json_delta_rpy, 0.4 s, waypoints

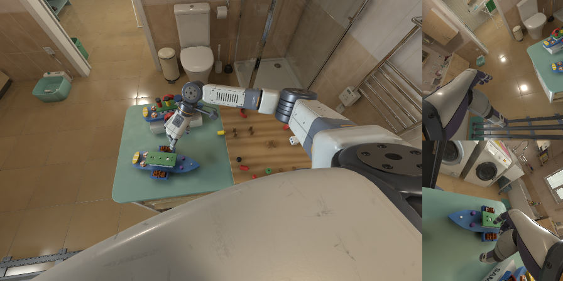R 475 -38 122, 12 9 -99, -53 85 1, 56, tips 15 -1 124, 14 95 125, 7 43 74, -10 40 66, -21 39 60. L 338 505 532, 0 0 -100, -100 0 0, 96, tips 15 12 123, 21 -106 124, 4 -106 125, -13 -107 122, -28 -104 102. Base. Head -23 60. Camera 111 -26 707, 46 -19 -87, -39 -92 0

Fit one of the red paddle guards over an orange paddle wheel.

{"right": {"position": {"x": 18.1, "y": -73.9, "z": 1.0}, "rotation": {"roll": 4.6, "pitch": -7.6, "yaw": -28.0}, "thumb": {"thumb_x": 0.0, "thumb_y": 0.1, "thumb_z": 0.0}, "index": {"index_x": 0.0, "index_y": -0.2, "index_z": 0.0}, "middle": {"middle_x": 0.0, "middle_y": 0.3, "middle_z": -0.6}, "ring": {"ring_x": 0.0, "ring_y": -0.1, "ring_z": -0.2}, "little": {"little_x": 0.3, "little_y": 0.1, "little_z": 0.0}}, "left": {"position": {"x": -0.2, "y": 0.4, "z": -0.4}, "rotation": {"roll": 0.1, "pitch": 0.0, "yaw": 0.0}}, "base": {"forward": 0.0, "left": 0.1, "turn_left": 0.0}, "head": {"pan": 0.1, "tilt": 0.0}}
